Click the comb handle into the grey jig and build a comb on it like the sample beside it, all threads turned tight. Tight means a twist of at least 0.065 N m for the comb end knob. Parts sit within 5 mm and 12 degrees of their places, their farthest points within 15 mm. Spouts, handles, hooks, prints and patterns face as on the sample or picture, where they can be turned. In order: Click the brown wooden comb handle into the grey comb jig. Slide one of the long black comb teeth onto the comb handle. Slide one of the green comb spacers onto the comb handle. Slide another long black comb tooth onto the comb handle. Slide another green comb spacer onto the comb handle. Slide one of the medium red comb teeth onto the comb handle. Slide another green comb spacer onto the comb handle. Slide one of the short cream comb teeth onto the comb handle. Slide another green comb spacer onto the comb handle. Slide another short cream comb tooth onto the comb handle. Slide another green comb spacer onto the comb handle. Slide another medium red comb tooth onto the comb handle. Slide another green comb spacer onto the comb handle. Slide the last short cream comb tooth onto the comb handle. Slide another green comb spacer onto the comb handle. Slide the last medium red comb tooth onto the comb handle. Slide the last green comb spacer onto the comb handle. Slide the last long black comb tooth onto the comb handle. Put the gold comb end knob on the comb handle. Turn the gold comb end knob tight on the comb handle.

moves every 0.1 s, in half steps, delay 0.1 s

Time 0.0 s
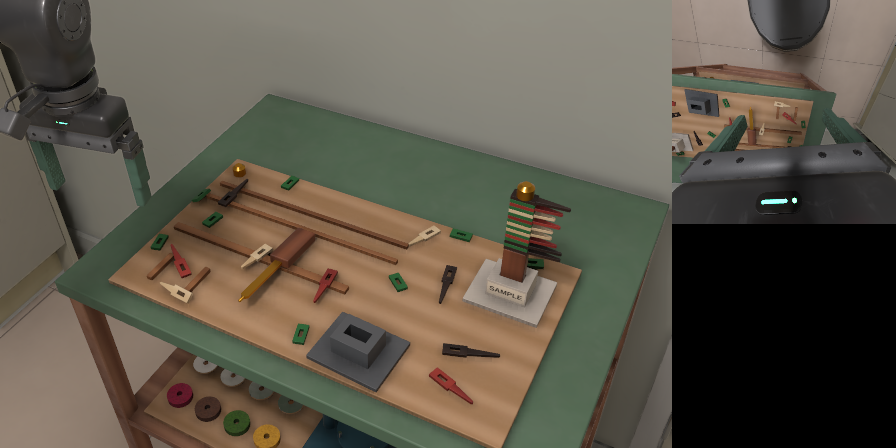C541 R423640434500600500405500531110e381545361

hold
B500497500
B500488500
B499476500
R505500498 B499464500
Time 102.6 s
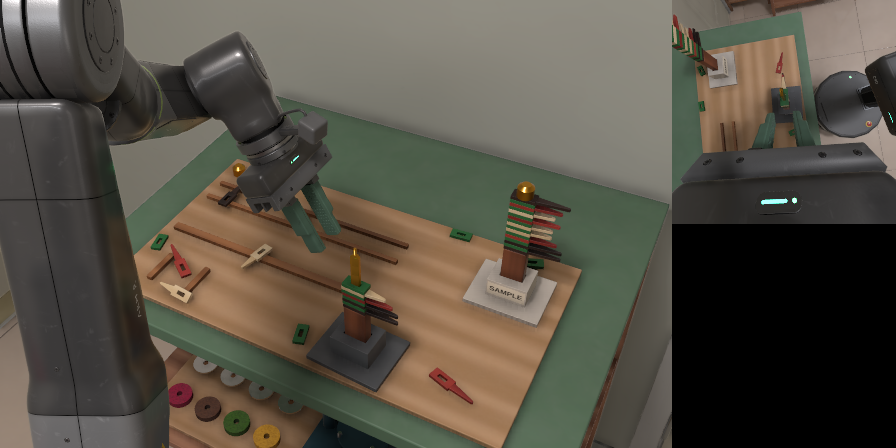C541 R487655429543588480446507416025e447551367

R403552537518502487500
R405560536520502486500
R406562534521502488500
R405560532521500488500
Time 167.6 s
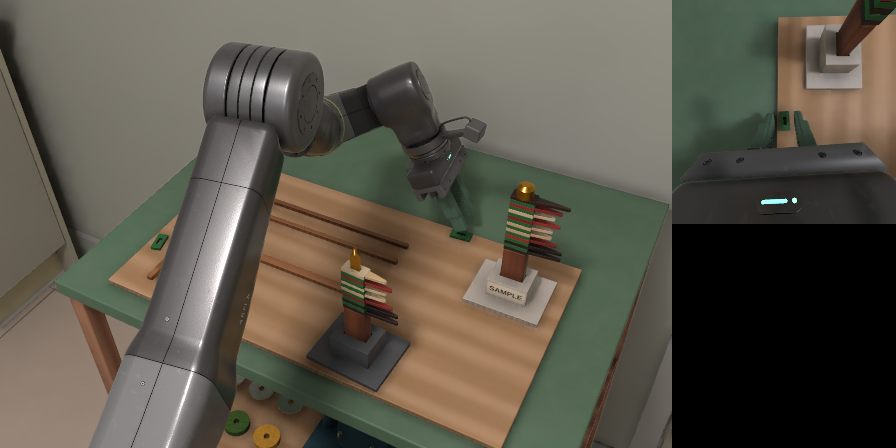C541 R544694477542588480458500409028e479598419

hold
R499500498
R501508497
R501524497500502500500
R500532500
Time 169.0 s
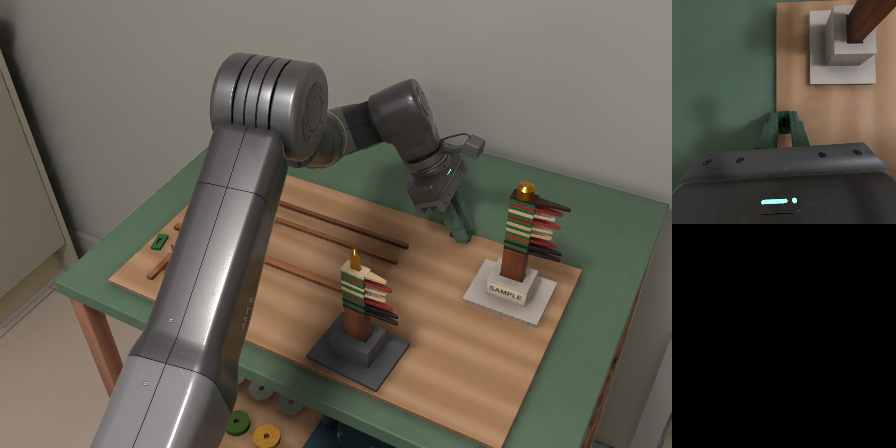C541 R544701477542588480458500409016e480602421

hold
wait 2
R492472488
R483442477
R468420458500502500500
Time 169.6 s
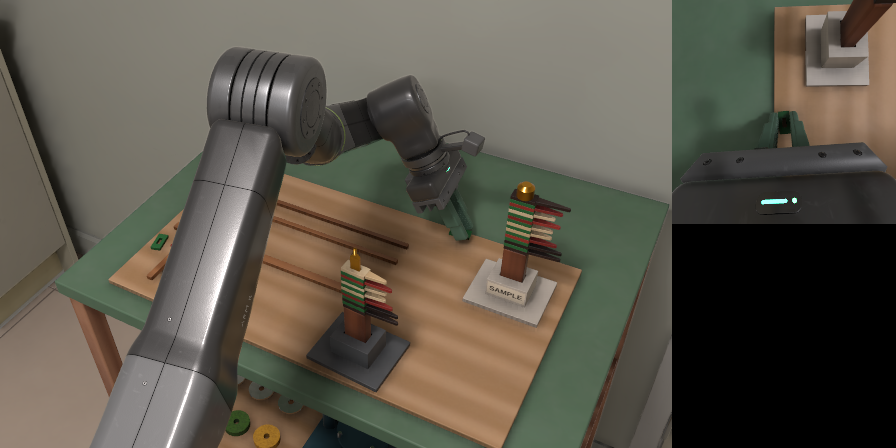C541 R542695475542588480458500409016e478597418

R454418437500504500500
R447420425500506500500
R443426423498508501500
R441428422498508501500
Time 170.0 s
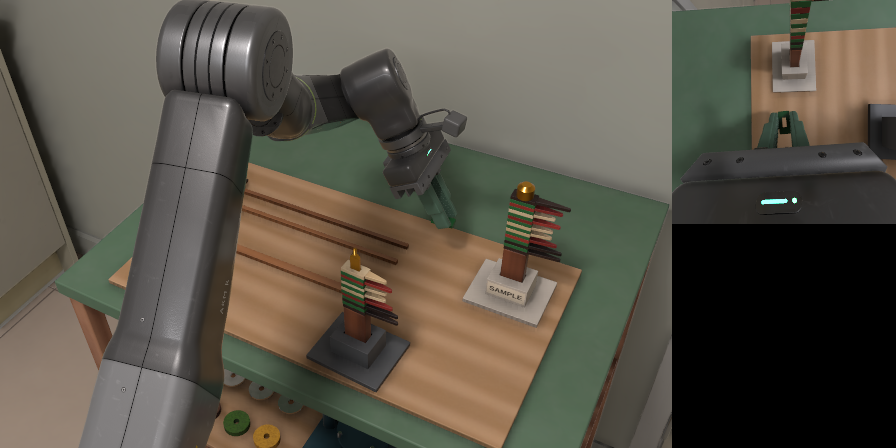C541 R531678460542588479454500411016e471577404

R442428419498506501500
R442428419500506500500
R442428419500508500500
R440428420498508501500
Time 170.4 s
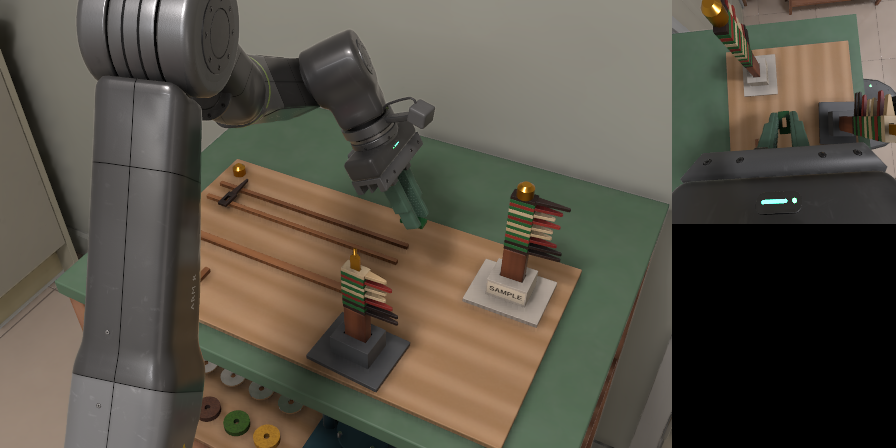C541 R519663443541588477450501413016e462561386

R441430422498508501500
R443440423498506501500
R447456425498504501500
R455486439
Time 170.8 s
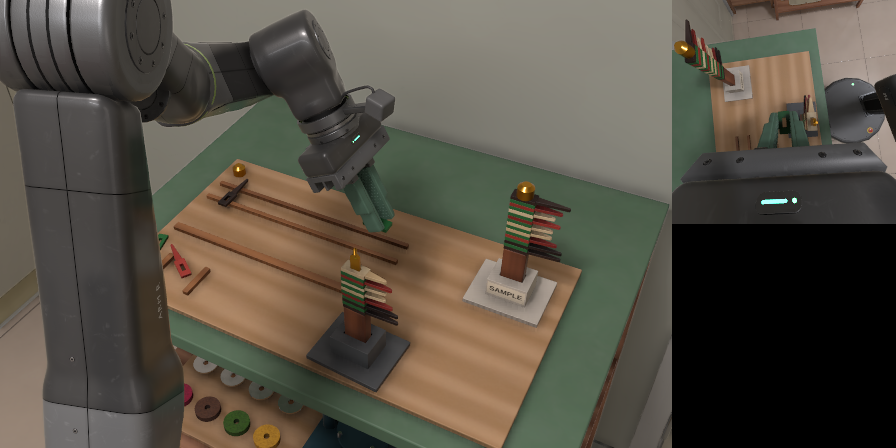C541 R506650426540588475446500416016e454551367

R467510456500502500500
R483512477
hold
hold
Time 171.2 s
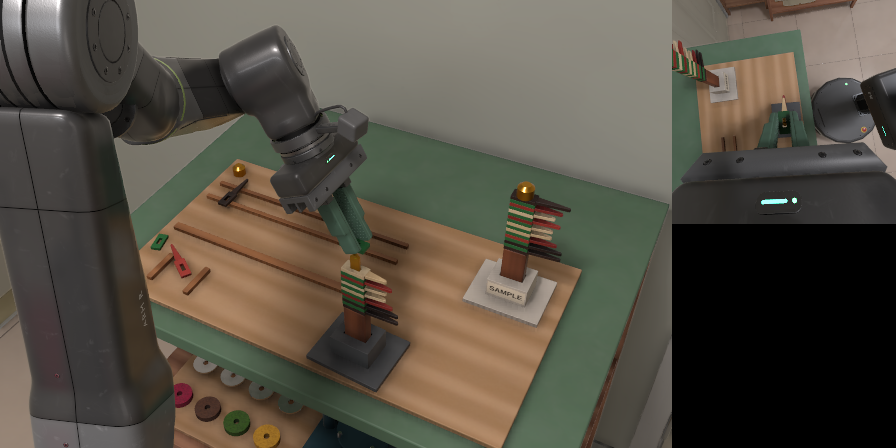C541 R502652420540588475446500416016e453550363

hold
hold
R500500500
R500504500
R499506498
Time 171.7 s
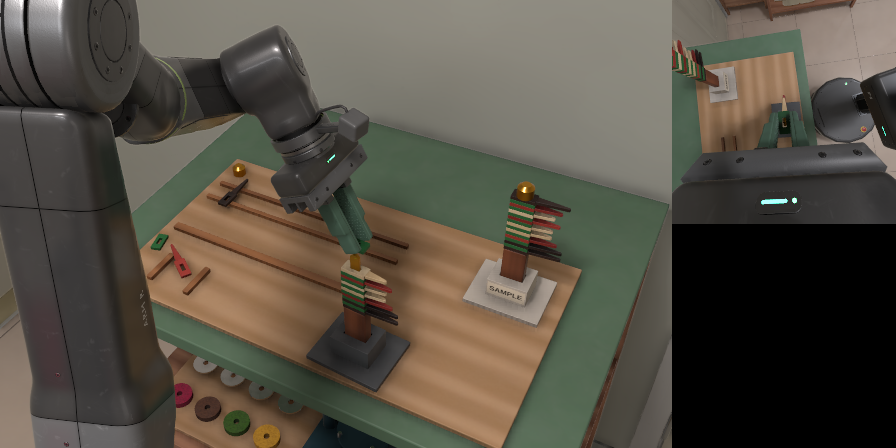C541 R502652420539588475446500416016e453550363

R499508498
R499508498
R499508498
R499508498
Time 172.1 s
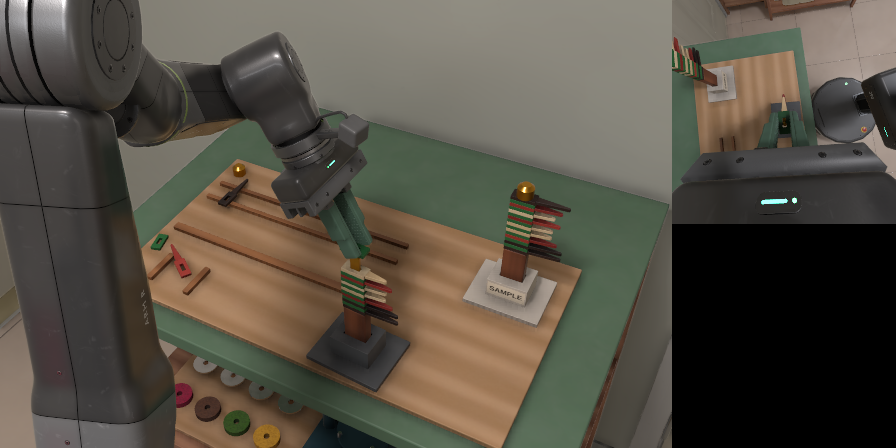C541 R502654420539588474446500416016e453550364

R500508500
R500506500
R501508497
R501508497
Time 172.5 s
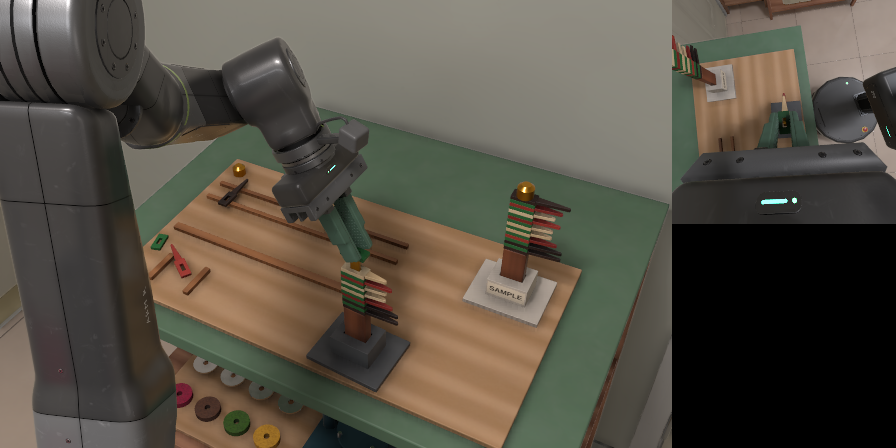C541 R502656420539588475446500416016e453551365

R499508498
hold
hold
hold
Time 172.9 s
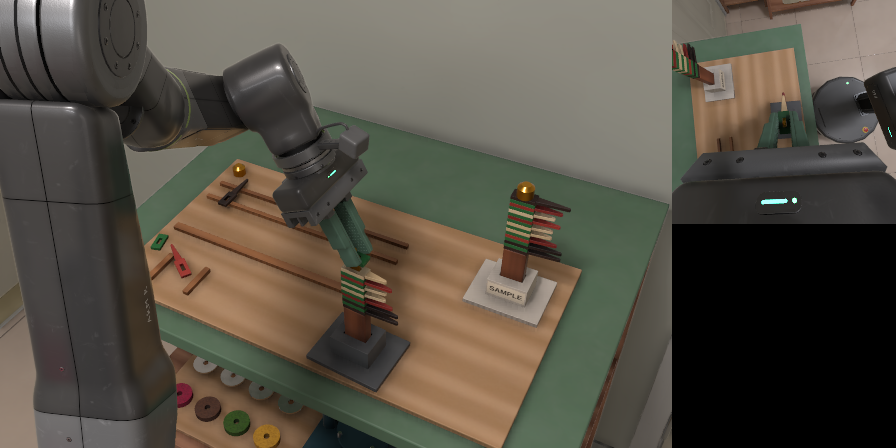C541 R502657420539588475446500416016e453551366

R499514498
R499526498500500500510
R501518497500500500509
hold
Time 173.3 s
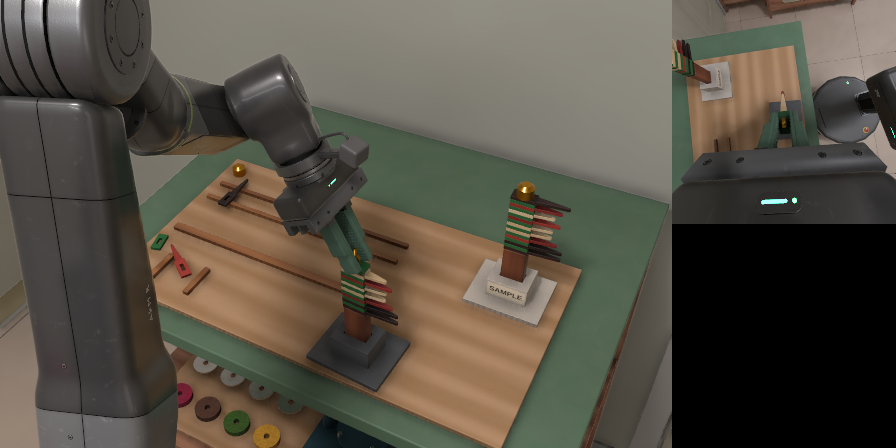C541 R502661420539588474446500416016e453552368

R499498498
hold
hold
hold
R499466498
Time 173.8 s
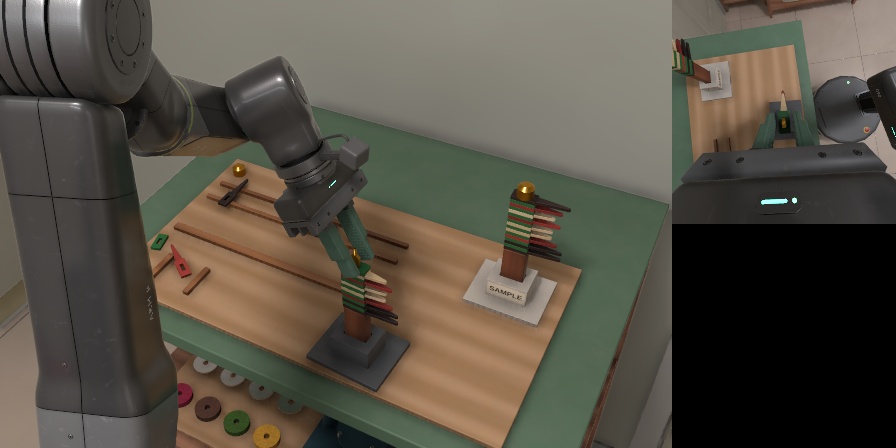C541 R502661420539588475446500416025e453552368

R491442504500502500503
R456468524501506502500
R420514547502512504500
R402542560502520505500
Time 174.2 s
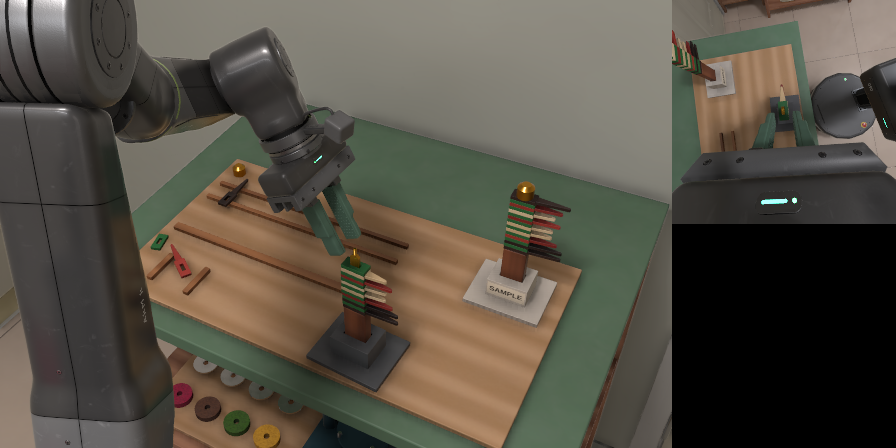C541 R492655426537589473442500419025e450552368

R400552560504524505503
R400556560504526505500
R399556559505526506500
R401556558507524506500
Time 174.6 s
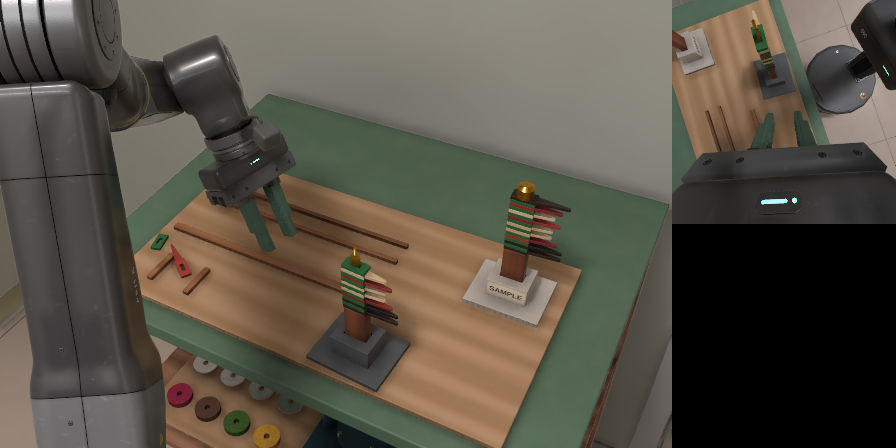C541 R470667440529591470428500431028e443559384

R401556558507524506500
R400556560507526506500
R403556561507526506500
R405560558507522506500
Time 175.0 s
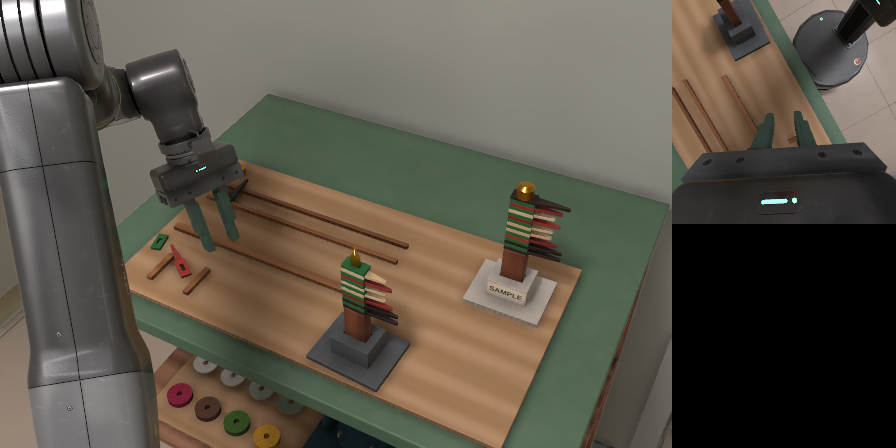C541 R448680453520593469416500446028e435569398

R414564552506518504500
R438562537503512503500
R465552520
R486530508
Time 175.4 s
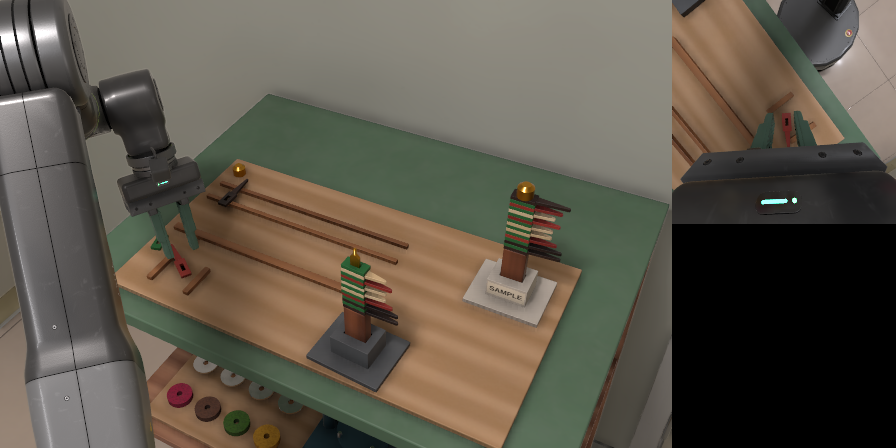C541 R434693462516594470411500454028e427580407

hold
hold
hold
hold
hold
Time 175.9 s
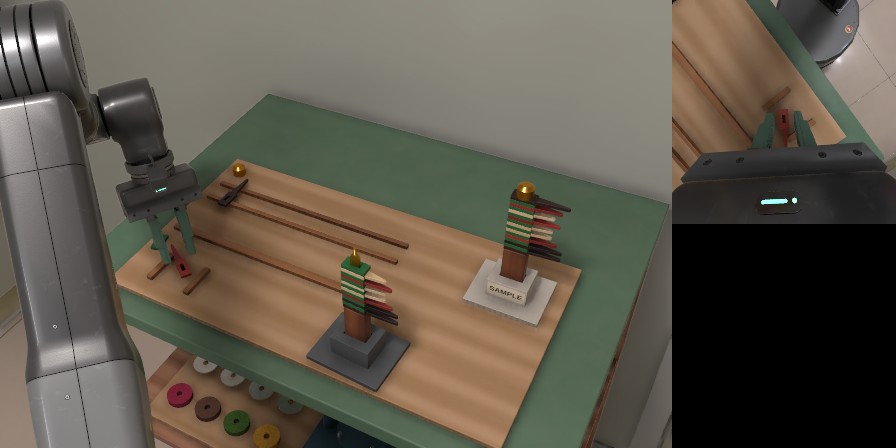C541 R434694462516594470411500454028e427580408

R504498498
hold
R503498497
hold
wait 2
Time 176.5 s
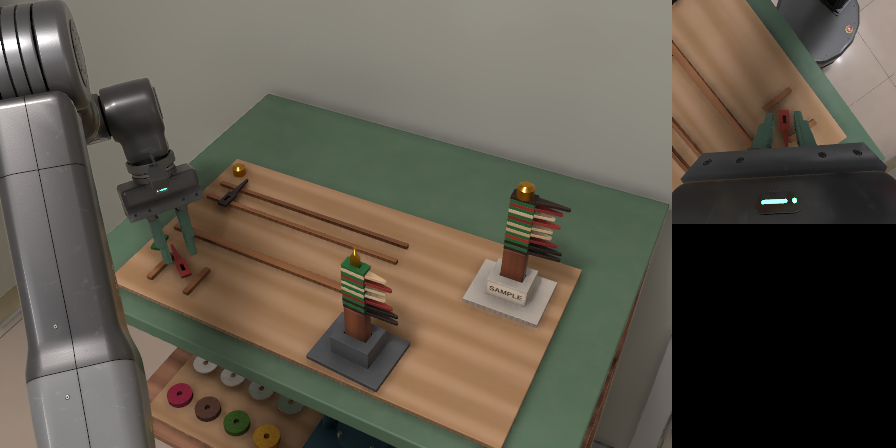C541 R434694462516594470411500454028e427580408

R502514499
R502530499
R502532499
R501524497
